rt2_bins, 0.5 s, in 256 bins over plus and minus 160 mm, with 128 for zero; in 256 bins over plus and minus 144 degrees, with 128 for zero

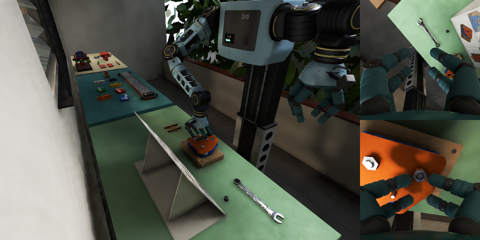R 307 6 62, 3 -2 -100, 27 -96 3, 20, tips 19 -18 109, 19 18 109, -19 18 109, -19 -18 109. L 261 429 382, 0 0 -100, 79 -61 0, 30, tips 19 23 131, 19 -23 131, -19 -23 131, -19 23 131. Base. Camera 746 645 620, -41 -76 -50, -88 48 -2

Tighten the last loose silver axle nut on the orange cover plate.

0 140 120 128 128 128 181 209 128 128 128 128 128 128 128 128 128 128 128 128 128 128 128 128 128 128 187 128 128 128 128 128 128 128 128 128 128 128 128 128 128 128
